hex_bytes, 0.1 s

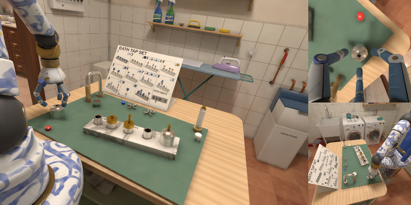R -363 357 635, 1 100 0, -93 1 37, 63, tips 0 -40 146, 34 20 147, -35 20 147. Base. Camera 440, 6 44 90, 99 -13 0

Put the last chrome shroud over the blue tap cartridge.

8037FB8858008008008D6800800800800800800800800800800800800
